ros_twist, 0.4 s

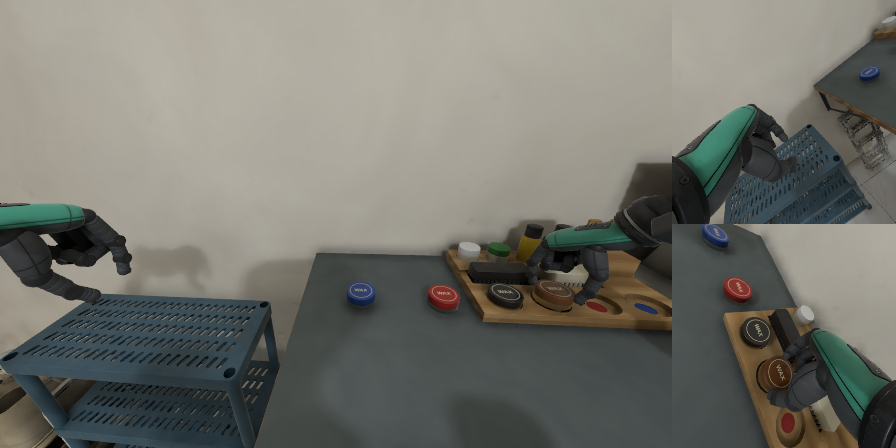R 601 -332 51, -1 -1 -100, 77 64 -1, 32, tips 15 14 124, 15 78 126, 7 45 63, -10 43 56, -22 42 51. L 433 328 159, 23 -15 -96, -95 16 -25, 14, tips 15 -26 124, 15 -68 125, 6 -43 74, -10 -40 66, -21 -39 60. Base. Head 6 10. Camera 205 10 341, 91 10 -40, 10 -99 -3

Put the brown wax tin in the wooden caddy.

right_twist: {linear: {x: 0.000, y: 0.001, z: -0.014}, angular: {x: 0.00, y: 0.00, z: 0.00}}
right_gripper: {position: 0.017}
right_thumb: {thumb_x: 0.000, thumb_y: 0.000, thumb_z: 0.000}
right_index: {index_x: 0.000, index_y: 0.000, index_z: 0.000}
right_middle: {middle_x: 0.000, middle_y: 0.000, middle_z: 0.000}
right_ring: {ring_x: 0.000, ring_y: 0.000, ring_z: 0.000}
right_little: {little_x: 0.000, little_y: 0.000, little_z: 0.000}
left_twist: {linear: {x: 0.000, y: 0.000, z: 0.000}, angular: {x: 0.00, y: 0.00, z: 0.00}}
left_gripper: {position: 0.014}
left_thumb: {thumb_x: 0.000, thumb_y: 0.000, thumb_z: 0.000}
left_index: {index_x: 0.000, index_y: 0.000, index_z: 0.000}
left_middle: {middle_x: 0.000, middle_y: 0.000, middle_z: 0.000}
left_ring: {ring_x: 0.000, ring_y: 0.000, ring_z: 0.000}
left_little: {little_x: 0.000, little_y: 0.000, little_z: 0.000}
cmd_vel: {linear: {x: 0.000, y: 0.000}, angular: {z: 0.000}}
head: {pan: 0.00, tilt: 0.00}
